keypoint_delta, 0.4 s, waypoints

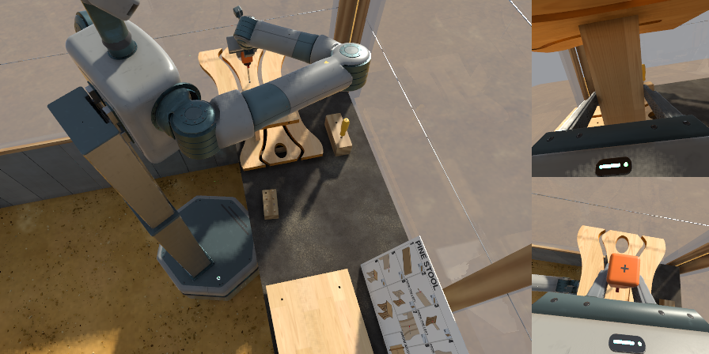R -117 922 1039, -12 81 57, 98 0 21, 42. L -109 1224 994, 98 0 19, 19 0 -98, 100. Base. Camera 2099, -4 88 48, 100 5 0

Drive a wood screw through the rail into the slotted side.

R500515501513501502493501496 L500501500499504512501499491 B500500500
